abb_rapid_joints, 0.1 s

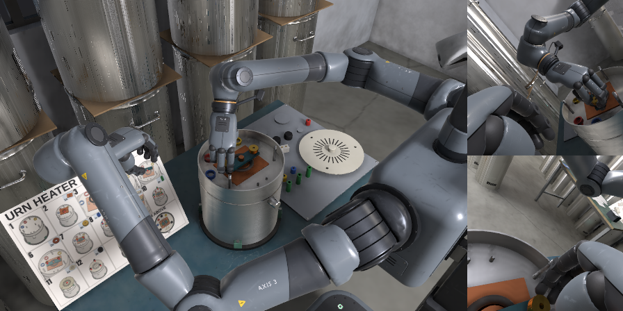R joints 86 21 -63 79 116 -78 -59, 479 161 266, 1 0 -100, -66 75 0, 25, tips 17 24 124, 25 66 125, 6 66 124, -13 40 67. L joints 26 63 17 92 115 -99 -47, 524 366 373, 10 -33 -94, -26 90 -34, 20, tips 17 -29 123, 25 -65 125, 6 -65 124, -14 -66 121. Torso joints 621. Base. Camera -51 624 991, 52 -48 -70, -67 -74 0
T_ROB_R: MoveAbsJ [85.5,20.7,-63.0,78.8,115.6,-78.3,-58.7], vmax, fine, tool0;
T_ROB_R: g_MoveTo 25.2;
T_ROB_R: Set_thumb [16.6,24.0,123.6];
T_ROB_R: Set_index [25.2,65.5,124.7];
T_ROB_R: Set_middle [5.6,65.9,124.3];
T_ROB_R: Set_ring [-13.1,40.4,66.6];
T_ROB_L: MoveAbsJ [26.1,62.9,16.8,92.1,115.4,-99.2,-47.1], vmax, fine, tool0;
T_ROB_L: g_MoveTo 19.7;
T_ROB_L: Set_thumb [16.8,-28.5,123.3];
T_ROB_L: Set_index [25.1,-64.9,124.9];
T_ROB_L: Set_middle [5.6,-64.5,124.4];
T_ROB_L: Set_ring [-14.2,-65.5,121.1];
Set_torso [621.0];
Set_base [0.0,0.0,0.0];

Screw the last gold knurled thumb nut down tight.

T_ROB_R: MoveAbsJ [86.5,15.8,-61.2,70.9,117.8,-87.2,-70.2], vmax, fine, tool0;
T_ROB_R: g_MoveTo 19.3;
T_ROB_R: Set_thumb [16.6,30.0,122.6];
T_ROB_R: Set_index [25.2,65.5,123.7];
T_ROB_R: Set_middle [5.6,65.9,123.3];
T_ROB_R: Set_ring [-13.2,40.5,66.4];
T_ROB_L: MoveAbsJ [26.2,62.9,16.7,92.3,115.4,-99.1,-46.8], vmax, fine, tool0;
T_ROB_L: g_MoveTo 20.1;
T_ROB_L: Set_thumb [16.6,-27.7,123.8];
T_ROB_L: Set_index [24.7,-64.8,125.1];
T_ROB_L: Set_middle [5.6,-64.7,124.5];
T_ROB_L: Set_ring [-14.6,-65.4,121.2];
